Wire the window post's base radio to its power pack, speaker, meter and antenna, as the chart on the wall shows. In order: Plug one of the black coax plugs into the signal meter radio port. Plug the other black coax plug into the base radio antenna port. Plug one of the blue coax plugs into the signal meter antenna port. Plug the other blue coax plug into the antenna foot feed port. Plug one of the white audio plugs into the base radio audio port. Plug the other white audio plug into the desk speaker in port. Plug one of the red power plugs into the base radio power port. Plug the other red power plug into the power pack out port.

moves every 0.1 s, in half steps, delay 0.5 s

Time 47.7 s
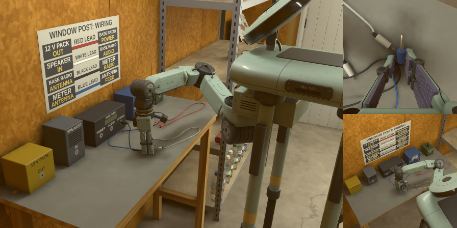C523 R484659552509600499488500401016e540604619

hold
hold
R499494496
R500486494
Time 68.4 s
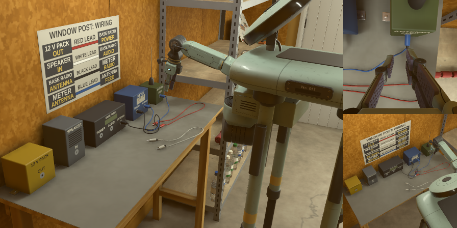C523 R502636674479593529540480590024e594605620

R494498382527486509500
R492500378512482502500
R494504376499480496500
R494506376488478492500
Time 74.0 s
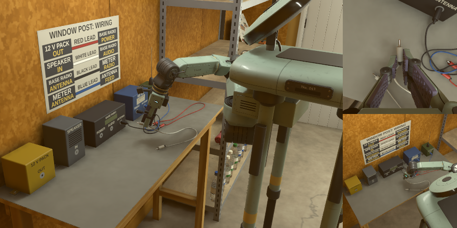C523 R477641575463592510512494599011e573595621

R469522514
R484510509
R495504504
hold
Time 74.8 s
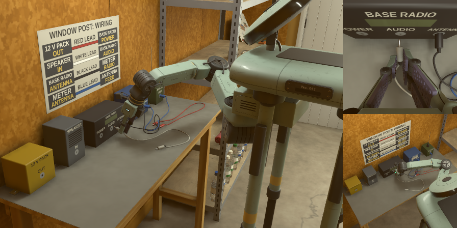C523 R456652579462591517542500591011e554597621

R493498503490502480500
R493498503489502478500
R494498502489502478500
R494498502491504478500
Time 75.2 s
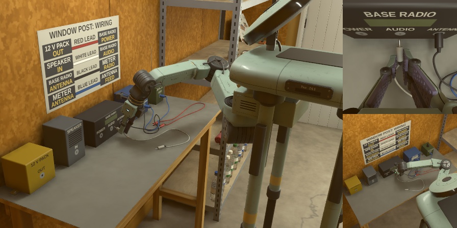C523 R456652579464592516542500591011e553597620

R493498503491504478500
R491498504490502480500
R491498506493500488500
R493500505
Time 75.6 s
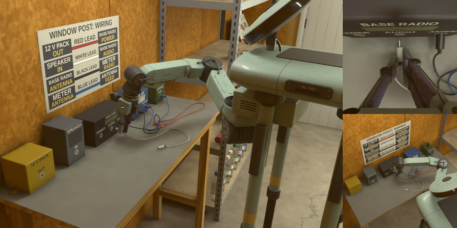C523 R455651579479597509544501590011e546597619

R491500504
R491500504
R491500504
R490500506
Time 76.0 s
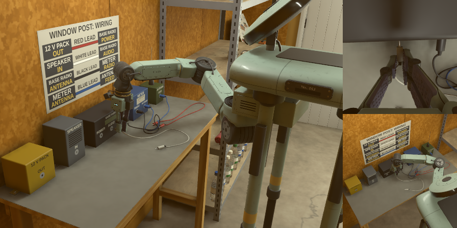C523 R453651580493600503545500589011e539598617

R488500507
R488500507
R488500507
R486500508
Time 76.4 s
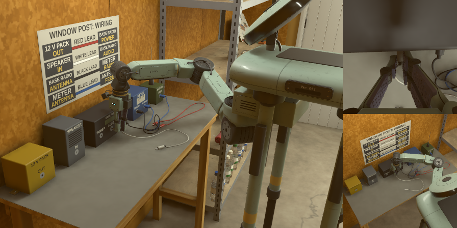C523 R452651581494600503545500589011e538598616

R482500509
R482500509
hold
hold
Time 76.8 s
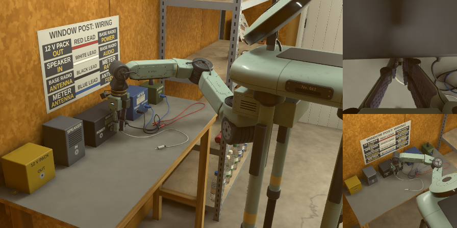C523 R451651581494600503545500589011e537598616

R494500502
R502500499
hold
hold
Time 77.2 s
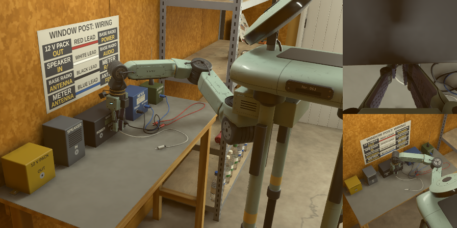C523 R450651582495600502545500589011e535598616

hold
hold
R502498499
hold
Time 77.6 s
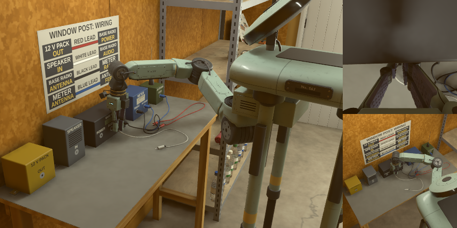C523 R450651582493600503545500589011e537598616

hold
R500500500
hold
hold
hold
R500500500500500500513
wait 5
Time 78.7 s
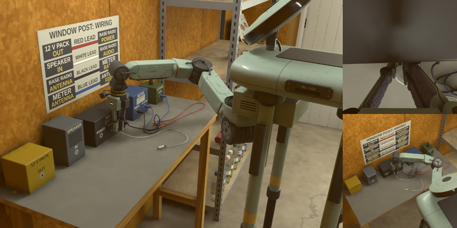C523 R450651582493600503545500589011e537598616

R502494499
R507480497
R515462494501498504500
R524440490504490509500
R534434489509482518500e545498515
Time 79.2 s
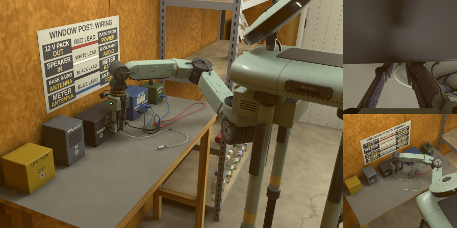C523 R450651582493600503545500589024e537598616

R544444487517476532500e569516527
R551462488521472541500e592522530
R558476488525470542500
R562486488526468533500
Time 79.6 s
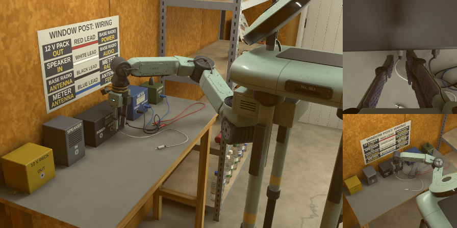C523 R452643581490599504542501591024e540594616

R574494486523462515500
R580500483517458495500
R583506482512456480500
R584508484505454470500e543510500
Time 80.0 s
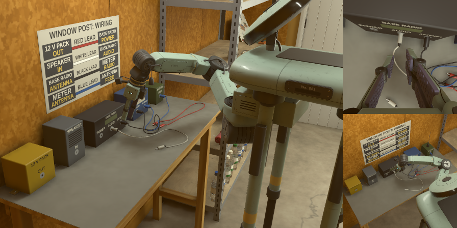C523 R463634578462591514524495597024e558598621

R584510484500452468500e538518502
R581512483493452473500
R579518482485450478500
R573528484479452485500
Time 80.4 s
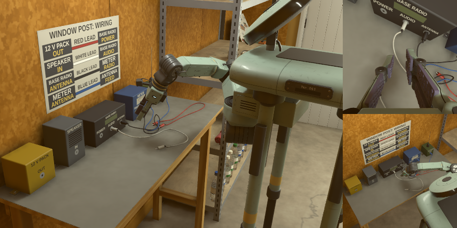C523 R480633575455588514495482598024e574602623

R559546487478456494500
R538554492481464501500
R517548493488476503500
R505532496
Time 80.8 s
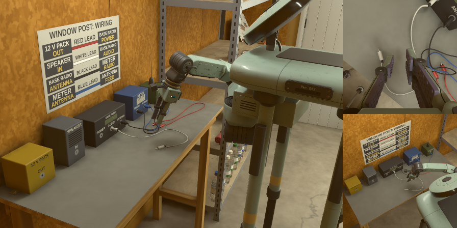C523 R498636571470595498458489590024e582611625

R501516497499496498500
hold
R501500502500500500500
hold
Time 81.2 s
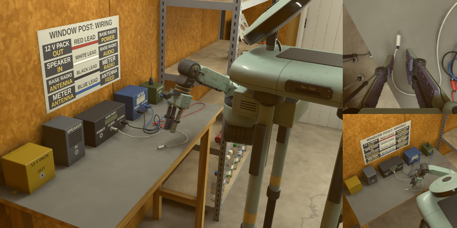C523 R507646569473594478436500577024e590632625

hold
hold
hold
R498500501
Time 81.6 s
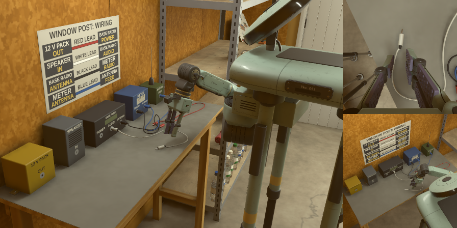C523 R507648569474594478434500576024e590634625

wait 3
R497502497501502497500
R490504491504502494500
R480506482509506490500
R472510479513510484500
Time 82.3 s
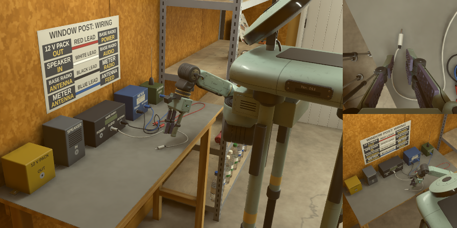C523 R507648569474594478435500576024e590634625

R471520477515512479500
R474528478517512478500
R486536486513508484500
R496540495509506490500
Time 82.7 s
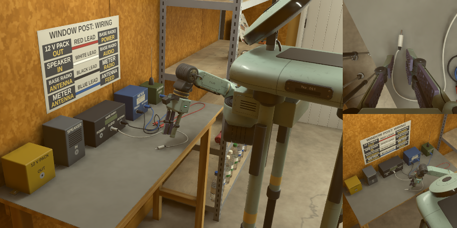C523 R504649567478596481436500577024e585628626

R500532500
R500520500
R500508500500500500500
hold
